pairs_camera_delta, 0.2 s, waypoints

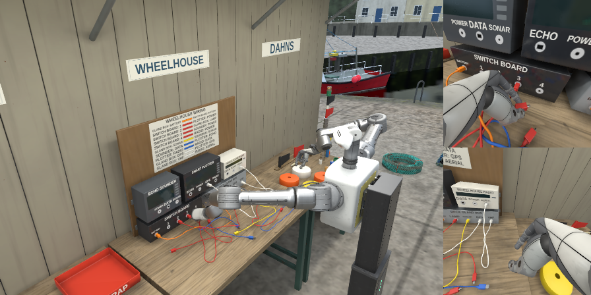R 515 120 2072, -36 91 19, -40 -34 85, 16, tips 15 28 134, 16 73 135, 7 47 80, -11 44 71. L -128 422 1894, 9 46 88, 99 2 -11, 2, tips 16 -37 134, 20 -62 135, 7 -48 67, -11 -47 60. Base. Camera 1168, -3 -92 -38

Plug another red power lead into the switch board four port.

R: position x=+0 y=+0 z=+0 grip=-1 thumb thumb_x=+0 thumb_y=-1 thumb_z=+0 index index_x=+0 index_y=+0 index_z=+0 middle middle_x=+0 middle_y=+0 middle_z=+0 ring ring_x=+0 ring_y=+0 ring_z=-1 | L: position x=+4 y=-10 z=+5 rotation rx=-0.3 ry=-8.9 rz=-3.8 grip=-2 thumb thumb_x=+2 thumb_y=-19 thumb_z=-6 index index_x=+1 index_y=+19 index_z=-8 middle middle_x=+0 middle_y=+0 middle_z=+0 ring ring_x=+0 ring_y=+0 ring_z=+0 | base forward=+0 left=+0 turn_left=+0.0
